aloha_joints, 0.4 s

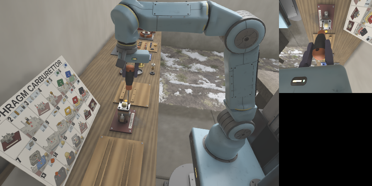R joints -12 17 -12 78 -28 101 46, 542 31 274, 1 0 -100, 97 23 1, 31. Torso joints 432. Camera 450 539 579, 5 -80 -60, -99 -13 8
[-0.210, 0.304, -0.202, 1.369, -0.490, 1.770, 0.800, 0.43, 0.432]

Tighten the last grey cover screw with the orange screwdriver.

[-0.299, 0.320, -0.366, 1.366, -0.439, 1.771, 1.620, 0.31, 0.431]
